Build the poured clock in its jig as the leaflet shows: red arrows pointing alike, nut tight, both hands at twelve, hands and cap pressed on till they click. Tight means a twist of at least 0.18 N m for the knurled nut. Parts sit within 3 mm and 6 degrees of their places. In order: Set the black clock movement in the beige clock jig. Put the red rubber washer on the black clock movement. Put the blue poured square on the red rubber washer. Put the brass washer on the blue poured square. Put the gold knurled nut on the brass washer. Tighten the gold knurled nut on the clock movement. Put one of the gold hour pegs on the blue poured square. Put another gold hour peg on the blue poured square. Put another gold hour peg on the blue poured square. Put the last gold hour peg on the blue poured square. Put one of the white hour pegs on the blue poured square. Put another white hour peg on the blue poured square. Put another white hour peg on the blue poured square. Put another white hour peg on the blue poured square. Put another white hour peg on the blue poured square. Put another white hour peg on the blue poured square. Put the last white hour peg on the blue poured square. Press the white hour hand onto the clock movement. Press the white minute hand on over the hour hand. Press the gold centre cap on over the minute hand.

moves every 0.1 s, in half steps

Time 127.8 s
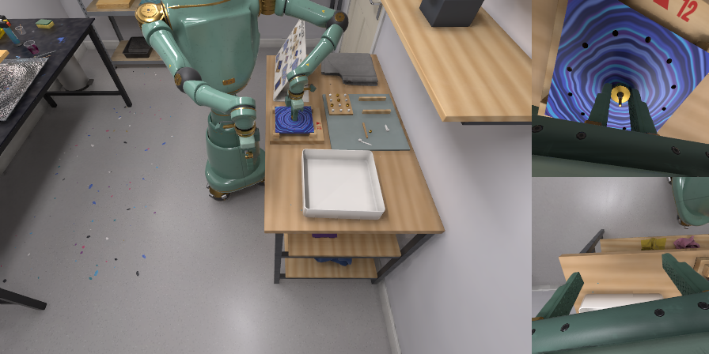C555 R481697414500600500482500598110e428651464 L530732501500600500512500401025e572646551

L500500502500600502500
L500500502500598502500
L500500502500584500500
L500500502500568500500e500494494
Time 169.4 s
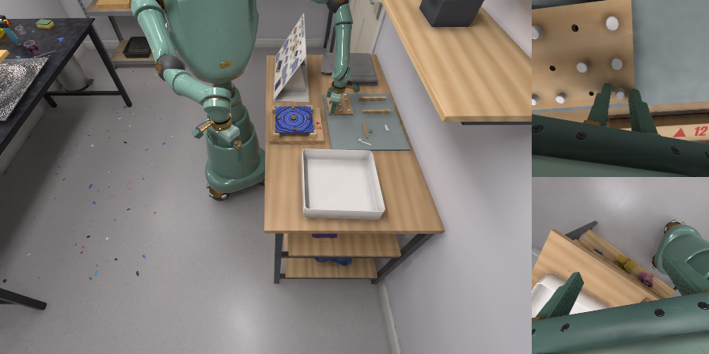C555 R463686411500600500423500564110e415640465 L582742523500600500468500405026e572631569

L500500500500500498480
L500498500
L500498500500500500500
hold
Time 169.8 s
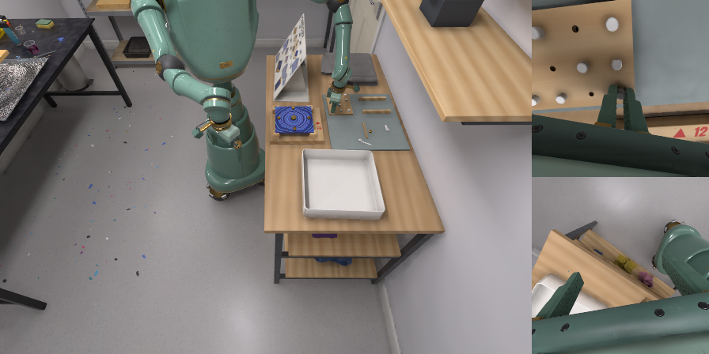C555 R463686411500600500423500564110e415640465 L582742523500600500468500405011e572631569

L498498500
L498486500
L496472498500502500500
L480464487500510500500
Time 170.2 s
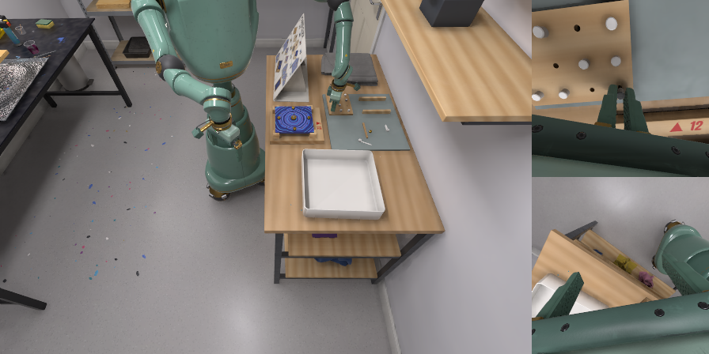C555 R463686411500600500423500564110e415640465 L581738522501600500467500406011e573630570

L461466473500518500500
L442470458500526500500
L430472444500534502500
L426470437500542502500e494492450
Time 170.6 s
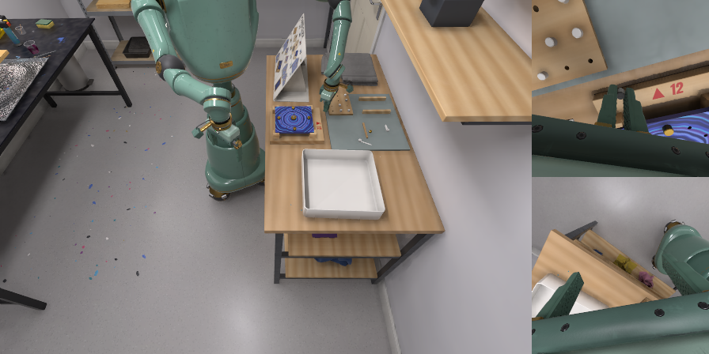C555 R463686411500600500423500564110e415640465 L571732514500600500451500413011e573627567

L426468433500546500500
L432472436500546500500
L436476440500542500500
L444484450500534502500
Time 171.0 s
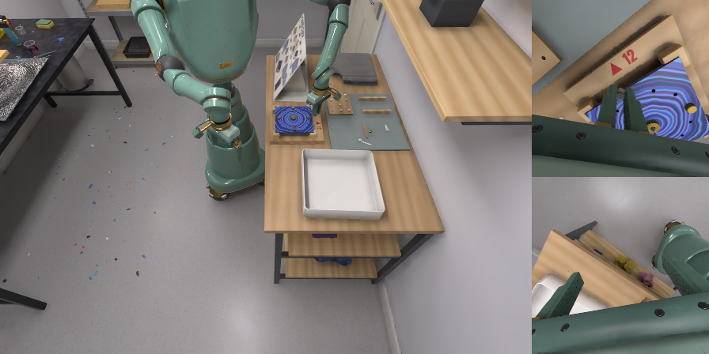C555 R463686411500600500423500564110e415640465 L556726501501600500425501434011e571626555

L448490454500528502500
L457500464500520500500
L469510475500514500500
L484518487500508500500
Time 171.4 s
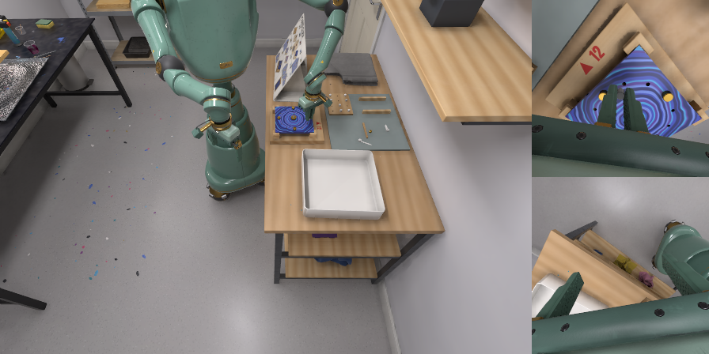C555 R463686411500600500423500564110e415640465 L546727492500600501415500447011e567628547

L494520496
hold
L500502502498500500500
hold
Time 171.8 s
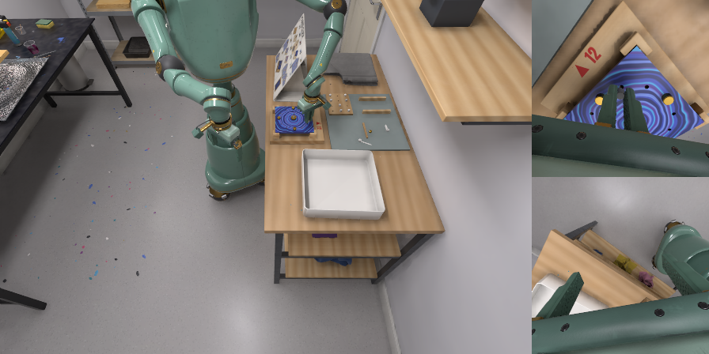C555 R463686411500600500423500564110e415640465 L546729492500600500415500448011e566630546

hold
L500500500
L498502500
L496504498
L498506500
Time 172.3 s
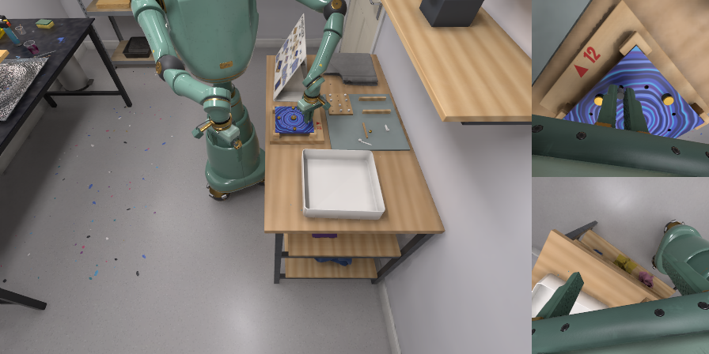C555 R463686411500600500423500564110e415640465 L546730492500600500415500448011e566630546

L500508500
L500510500
L500510500
L500510500
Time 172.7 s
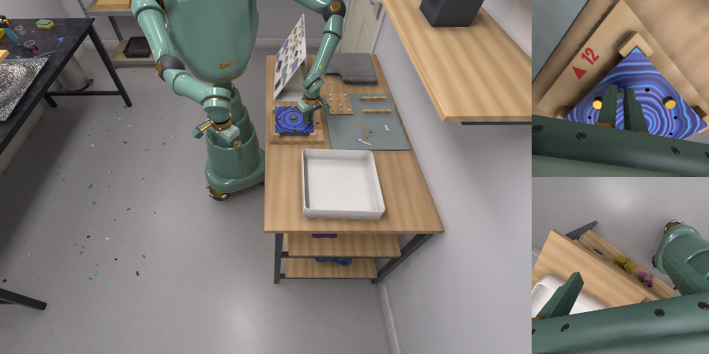C555 R463686411500600500423500564110e415640465 L546732492500600500415500448011e565632545

L500510500
hold
hold
hold
hold
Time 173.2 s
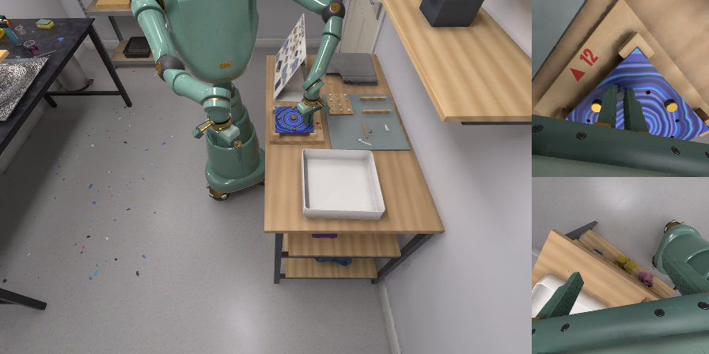C555 R463686411500600500423500564110e415640465 L546733492500600500415500448011e565632545

L500500502500500500515
hold
hold
hold
L500490502
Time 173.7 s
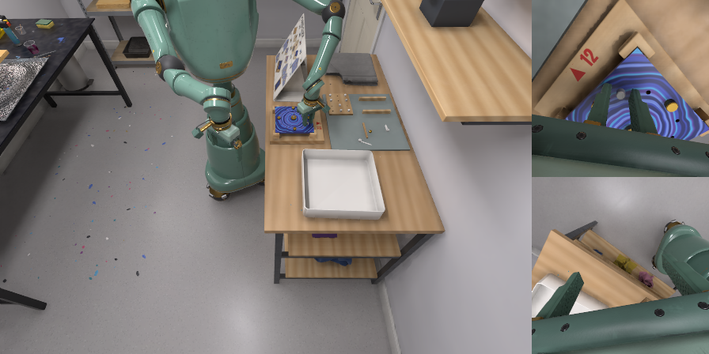C555 R463686411500600500423500564110e415640465 L546733492500600500415500448026e565633545

L502474506500498500500
L517464519500492500500
L538464543500484500500e528466545
L555474570500476500500
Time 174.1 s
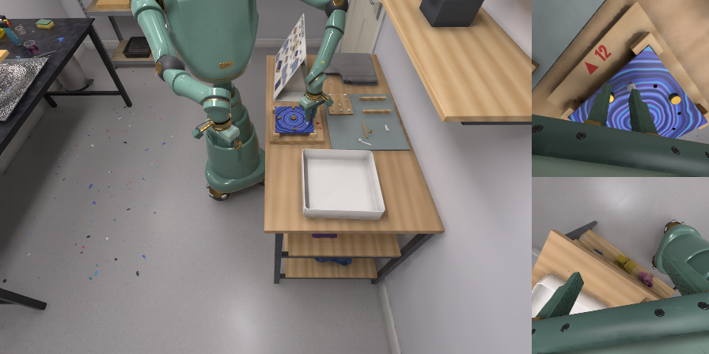C555 R463686410500600500423500564110e415640465 L550727496500600500418500443026e569628551

L567484588500466500500
L572494597502460500500
L574500603502456500500
L568508602500458500500
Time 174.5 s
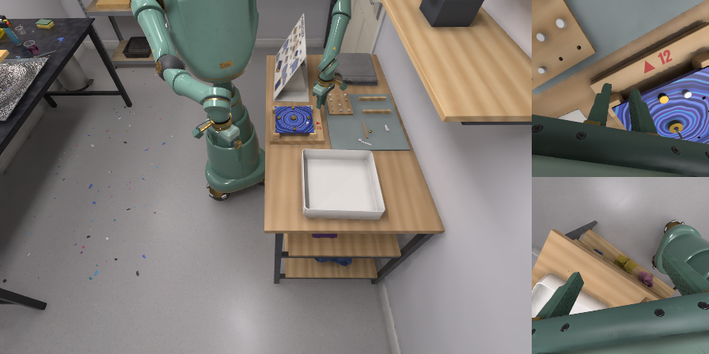C555 R463686411500600500423500564110e415640465 L565725516500600500437500422026e574623571

L562512596500460500500
L553514584502466500500
L547514574502472500500
L538516563500478498500
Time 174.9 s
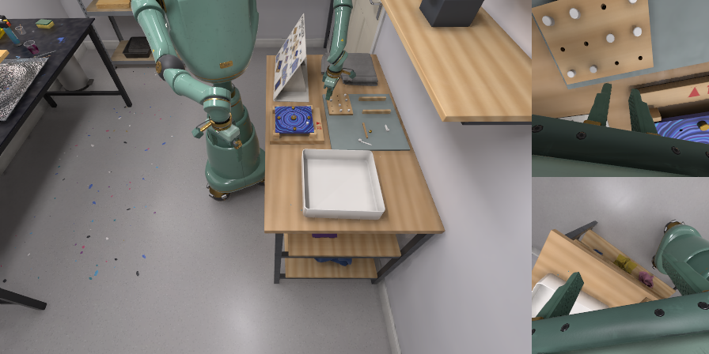C555 R463686411500600500423500564110e415640465 L577728535500600500459500409026e575622585

L532518551500484498500
L523520535500490500500
L513522520500494500500
L504518510500496500500
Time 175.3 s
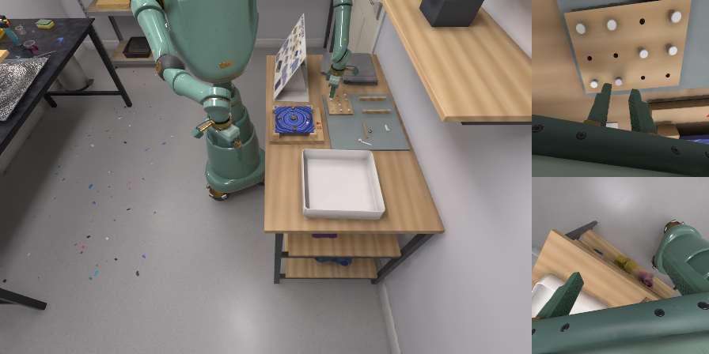C555 R463686411500600500423500564110e415640465 L582732542500600500467500406026e574622589

L500508504
L500500500
hold
hold
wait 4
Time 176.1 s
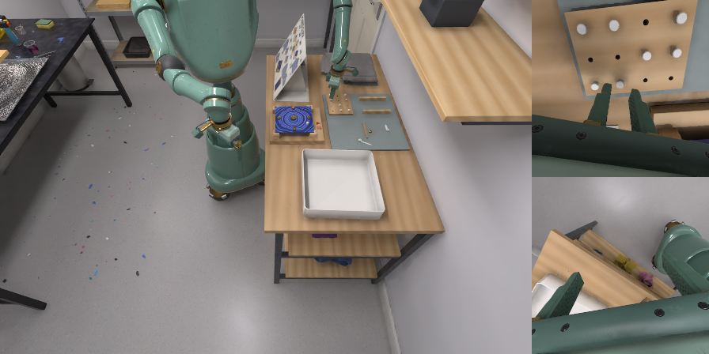C555 R463686411500600500423500564110e415640465 L582734543500600500468500405026e574623588

L500512498
L500524500
L500528500e501510474
L502526502e499512480
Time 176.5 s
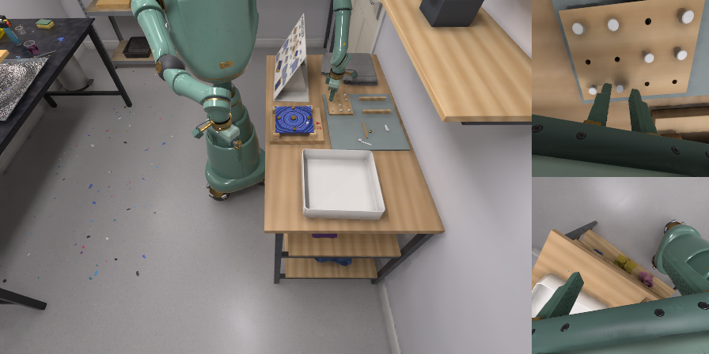C555 R463686411500600500423500564110e415640465 L582738543500600500468500405026e574625585

L502520500e499510484
L498514502
L498506500
hold
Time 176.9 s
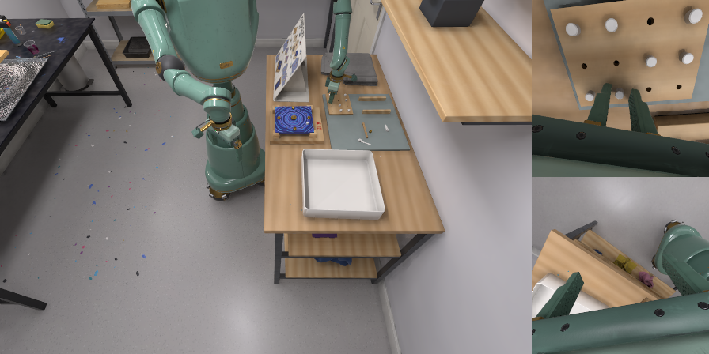C555 R463686411500600500423500564110e415640465 L582741543500600500468500405026e574626583

L500500500
hold
L500500500500500500480
hold
hold
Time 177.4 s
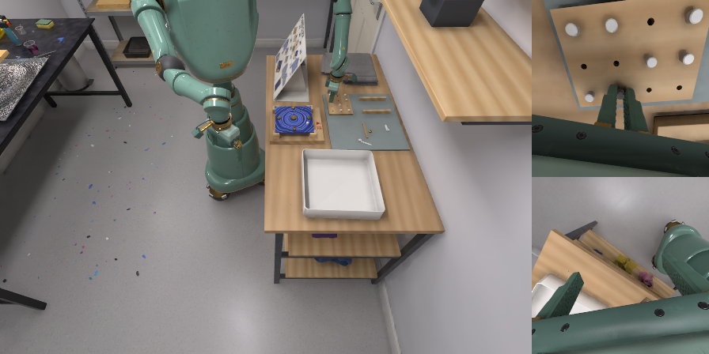C555 R463686411500600500423500564110e415640465 L583742543500600500468500405011e574626582

hold
L500496500
L500484500
L496472496500502500500
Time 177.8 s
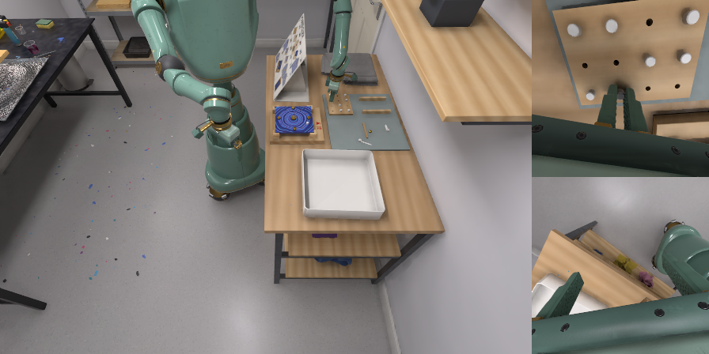C555 R463686411500600500423500564110e415640465 L583740543500600500468500405011e574626583

L487466482500506500500
L477464463500510500500
L464466443500516500500
L451472428500522500500
